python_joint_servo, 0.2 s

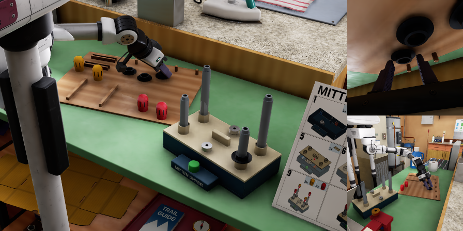R joints -61 81 97 110 122 55 145, 828 -12 29, 57 -23 -79, 38 93 0, 44. Torso joints 612. Base. Camera -363 -627 768, 75 36 -56, 45 -90 2
arm.servo_j([-1.060, 1.413, 1.687, 1.921, 2.126, 0.952, 2.525])
arm.gripper.move(0.044)
torso.move(0.612)
base.move(0.000, 0.000, 0.000)

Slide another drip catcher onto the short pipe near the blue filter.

arm.servo_j([-1.059, 1.411, 1.689, 1.921, 2.130, 0.950, 2.523])
